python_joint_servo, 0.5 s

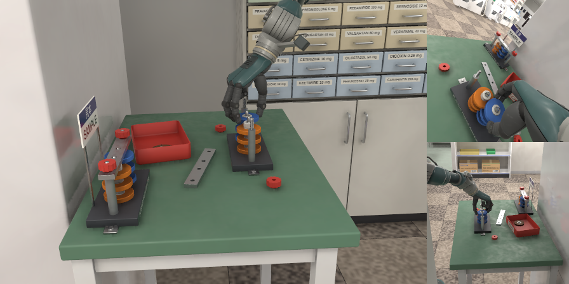R joints 77 44 -108 112 37 -43 57, 492 -40 93, -1 0 -100, 82 57 0, 49, tips 15 15 125, 24 78 126, 6 79 126, -10 43 56, -22 41 51. Torso joints 826. Camera 451 920 406, 12 -92 -37, -99 -12 -3
arm.servo_j([1.341, 0.768, -1.889, 1.953, 0.647, -0.757, 1.001])
arm.gripper.move(0.049)
arm.move_thumb(0.015, 0.015, 0.125)
arm.move_index(0.024, 0.078, 0.126)
arm.move_middle(0.006, 0.079, 0.126)
arm.move_ring(-0.010, 0.043, 0.056)
arm.move_little(-0.022, 0.041, 0.051)
torso.move(0.826)

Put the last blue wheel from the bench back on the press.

arm.servo_j([1.339, 0.767, -1.889, 1.950, 0.648, -0.755, 1.000])
arm.gripper.move(0.061)
arm.move_thumb(0.015, 0.008, 0.125)
arm.move_index(0.024, 0.085, 0.126)
arm.move_middle(0.006, 0.085, 0.126)
arm.move_ring(-0.010, 0.043, 0.057)
arm.move_little(-0.022, 0.041, 0.052)
